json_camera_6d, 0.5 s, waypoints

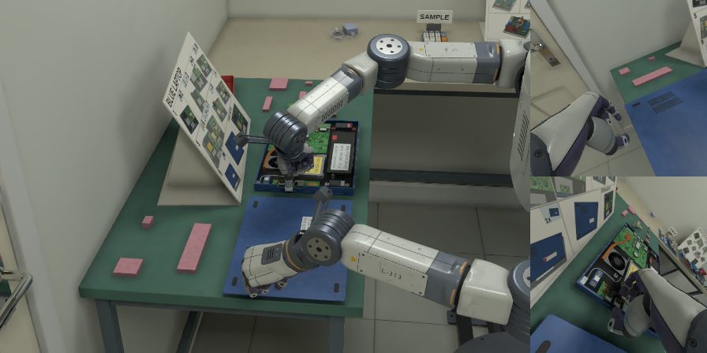R 62 19 1719, 10 85 51, 15 -52 84, 14, tips 17 27 106, 17 67 108, 7 44 74, -10 40 66, -21 39 60. L 2 192 1330, 1 62 79, 99 11 -10, 16, tips 15 -25 124, 15 -69 125, 6 -43 74, -10 -40 66, -21 -39 59. Base. Camera 929, -4 -85 -52
{"right": {"position": [0.062, 0.019, 1.719], "rotation": [-0.984, 0.009, 0.178, 0.147, -0.522, 0.840], "gripper": 0.014, "thumb": [0.017, 0.027, 0.106], "index": [0.017, 0.067, 0.108], "middle": [0.007, 0.044, 0.074], "ring": [-0.010, 0.040, 0.066], "little": [-0.021, 0.039, 0.060]}, "left": {"position": [0.002, 0.192, 1.330], "rotation": [0.150, -0.779, 0.609, 0.989, 0.113, -0.099], "gripper": 0.016, "thumb": [0.015, -0.025, 0.124], "index": [0.015, -0.069, 0.125], "middle": [0.006, -0.043, 0.074], "ring": [-0.010, -0.040, 0.066], "little": [-0.021, -0.039, 0.059]}, "base": [0.000, 0.000, 0.000]}

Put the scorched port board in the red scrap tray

{"right": {"position": [0.062, 0.025, 1.724], "rotation": [-0.984, 0.009, 0.179, 0.149, -0.515, 0.844], "gripper": 0.012, "thumb": [0.017, 0.029, 0.106], "index": [0.017, 0.065, 0.108], "middle": [0.007, 0.044, 0.074], "ring": [-0.010, 0.040, 0.066], "little": [-0.021, 0.040, 0.060]}, "left": {"position": [0.001, 0.192, 1.330], "rotation": [0.150, -0.779, 0.609, 0.989, 0.113, -0.099], "gripper": 0.016, "thumb": [0.015, -0.025, 0.124], "index": [0.016, -0.069, 0.126], "middle": [0.006, -0.043, 0.073], "ring": [-0.010, -0.040, 0.066], "little": [-0.022, -0.039, 0.059]}, "base": [0.000, -0.001, 0.000]}
